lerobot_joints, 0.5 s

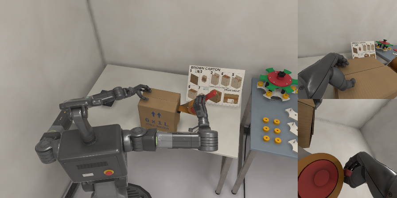R joints 67 106 -116 96 84 76 -38, 342 -634 1107, 88 -47 -1, 29 53 79, 17, tips 9 24 124, 21 54 123, 4 58 124, -12 61 121, -27 62 110. L joints 79 -6 -90 67 57 -24 75, 488 -307 1051, -17 -70 -70, -89 41 -19, 51, tips 19 -17 124, 21 -83 125, 4 -83 125, -11 -96 121, -25 -89 109. Torso joints 361. Base. Camera -660 -279 2228, 69 -2 -73, -10 -99 -7
{"right_j1.pos": 67.4, "right_j2.pos": 105.9, "right_j3.pos": -115.8, "right_j4.pos": 96.2, "right_j5.pos": 84.1, "right_j6.pos": 76.5, "right_j7.pos": -37.7, "right_grip.pos": 17, "right_thumb_x.pos": 8.6, "right_thumb_y.pos": 24.4, "right_thumb_z.pos": 124.4, "right_index_x.pos": 21.2, "right_index_y.pos": 54.3, "right_index_z.pos": 123.0, "right_middle_x.pos": 4.0, "right_middle_y.pos": 58.2, "right_middle_z.pos": 124.5, "right_ring_x.pos": -12.1, "right_ring_y.pos": 60.7, "right_ring_z.pos": 121.1, "right_little_x.pos": -27.4, "right_little_y.pos": 62.4, "right_little_z.pos": 109.7, "left_j1.pos": 78.8, "left_j2.pos": -6.2, "left_j3.pos": -89.9, "left_j4.pos": 66.7, "left_j5.pos": 57.3, "left_j6.pos": -24.4, "left_j7.pos": 74.7, "left_grip.pos": 53, "left_thumb_x.pos": 19.4, "left_thumb_y.pos": -16.9, "left_thumb_z.pos": 123.6, "left_index_x.pos": 20.9, "left_index_y.pos": -82.5, "left_index_z.pos": 125.3, "left_middle_x.pos": 4.4, "left_middle_y.pos": -83.0, "left_middle_z.pos": 125.0, "left_ring_x.pos": -11.2, "left_ring_y.pos": -95.6, "left_ring_z.pos": 121.0, "left_little_x.pos": -25.2, "left_little_y.pos": -89.3, "left_little_z.pos": 109.0, "t1.pos": 361.0, "forward.pos": 0.0, "left.pos": 0.0, "turn_left.pos": 0.0}

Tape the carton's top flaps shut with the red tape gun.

{"right_j1.pos": 67.4, "right_j2.pos": 110.2, "right_j3.pos": -110.1, "right_j4.pos": 100.1, "right_j5.pos": 83.0, "right_j6.pos": 71.0, "right_j7.pos": -36.6, "right_grip.pos": 2, "right_thumb_x.pos": 24.0, "right_thumb_y.pos": 61.4, "right_thumb_z.pos": 110.5, "right_index_x.pos": 20.2, "right_index_y.pos": 50.3, "right_index_z.pos": 122.0, "right_middle_x.pos": 4.6, "right_middle_y.pos": 54.7, "right_middle_z.pos": 122.8, "right_ring_x.pos": -11.6, "right_ring_y.pos": 54.0, "right_ring_z.pos": 118.6, "right_little_x.pos": -30.7, "right_little_y.pos": 57.3, "right_little_z.pos": 108.7, "left_j1.pos": 78.5, "left_j2.pos": -6.4, "left_j3.pos": -90.5, "left_j4.pos": 66.1, "left_j5.pos": 58.7, "left_j6.pos": -24.1, "left_j7.pos": 73.7, "left_grip.pos": 59, "left_thumb_x.pos": 15.5, "left_thumb_y.pos": -11.0, "left_thumb_z.pos": 123.9, "left_index_x.pos": 20.8, "left_index_y.pos": -82.7, "left_index_z.pos": 125.3, "left_middle_x.pos": 4.4, "left_middle_y.pos": -83.2, "left_middle_z.pos": 125.0, "left_ring_x.pos": -12.2, "left_ring_y.pos": -95.4, "left_ring_z.pos": 121.4, "left_little_x.pos": -27.4, "left_little_y.pos": -90.4, "left_little_z.pos": 108.7, "t1.pos": 360.9, "forward.pos": -0.1, "left.pos": 0.2, "turn_left.pos": 0.0}
